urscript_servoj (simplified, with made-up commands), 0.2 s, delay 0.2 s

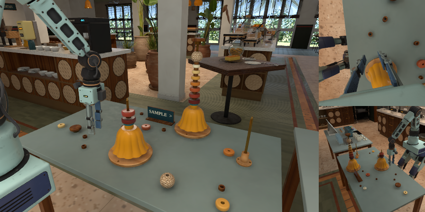R joints -42 33 -35 120 37 38 -125, 428 107 125, -2 5 -100, 96 27 0, 45. Torso joints 331. Base. Camera -106 -493 524, 81 44 -38, 48 -88 0
servoj([-0.7406, 0.5837, -0.6128, 2.0980, 0.6450, 0.6588, -2.1775])
rq_move(171)
set_torso([0.331])
set_base([0.000, 0.000, 0.0000])

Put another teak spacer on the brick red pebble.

servoj([-0.8758, 0.7372, -0.5354, 2.0512, 0.7206, 0.5445, -2.0308])
rq_move(173)
set_torso([0.333])
set_base([0.000, 0.000, 0.0002])
